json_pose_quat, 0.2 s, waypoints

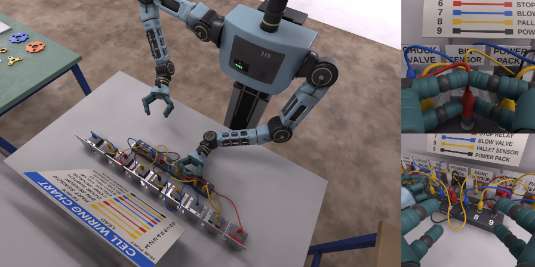R 394 -279 172, 86 39 -34, 42 -91 0, 64, tips 19 -40 123, 19 40 123, -19 40 123, -19 -40 123. L 543 -33 79, 100 -1 0, -1 -100 1, 0, tips 19 6 108, 19 -6 108, -19 -12 108, -19 12 108. Base. Camera 814 151 930, -49 -24 -84, -52 85 6
{"right": {"position": [0.394, -0.279, 0.172], "rotation": [0.124, -0.800, -0.173, -0.562], "gripper": 0.064, "thumb": [0.019, -0.040, 0.123], "index": [0.019, 0.040, 0.123], "middle": [-0.019, 0.040, 0.123], "ring": [-0.019, -0.040, 0.123]}, "left": {"position": [0.543, -0.033, 0.079], "rotation": [0.006, 0.706, -0.002, 0.708], "gripper": 0.000, "thumb": [0.019, 0.006, 0.108], "index": [0.019, -0.006, 0.108], "middle": [-0.019, -0.012, 0.108], "ring": [-0.019, 0.012, 0.108]}, "base": [0.000, 0.000, 0.000]}

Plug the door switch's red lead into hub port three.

{"right": {"position": [0.394, -0.280, 0.172], "gripper": 0.063, "thumb": [0.019, -0.039, 0.123], "index": [0.019, 0.040, 0.124]}, "left": {"position": [0.542, -0.033, 0.069], "rotation": [0.008, 0.709, 0.001, 0.705], "thumb": [0.019, -0.003, 0.100], "index": [0.019, 0.008, 0.096], "middle": [-0.019, 0.003, 0.096], "ring": [-0.019, -0.003, 0.096]}}
